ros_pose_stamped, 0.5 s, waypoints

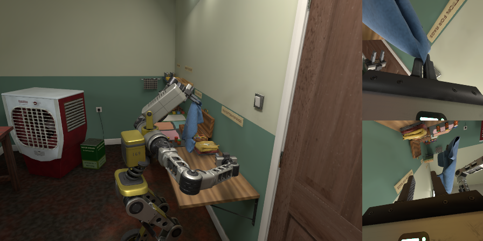R 392 -250 983, 33 94 -14, -94 33 0, 36. L 380 30 1246, 75 -34 -57, 65 17 74, 4. Base. Camera -328 -1202 1570, 41 86 -31, 91 -42 3
right_pose: {position: {x: 0.3918, y: -0.2501, z: 0.9826}, orientation: {x: -0.438, y: 0.614, z: 0.380, w: 0.536}}
right_gripper: {position: 0.0364}
left_pose: {position: {x: 0.3803, y: 0.0304, z: 1.2465}, orientation: {x: 0.624, y: 0.630, z: 0.160, w: 0.434}}
left_gripper: {position: 0.0043}
base: {forward: 0.0000, left: 0.0000, turn_left: 0.000}

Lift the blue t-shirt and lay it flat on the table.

right_pose: {position: {x: 0.3909, y: -0.2511, z: 0.9826}, orientation: {x: -0.438, y: 0.614, z: 0.380, w: 0.536}}
left_pose: {position: {x: 0.3802, y: 0.0300, z: 1.2466}, orientation: {x: 0.623, y: 0.630, z: 0.161, w: 0.435}}
left_gripper: {position: 0.0000}
base: {forward: 0.0000, left: 0.0000, turn_left: -0.223}
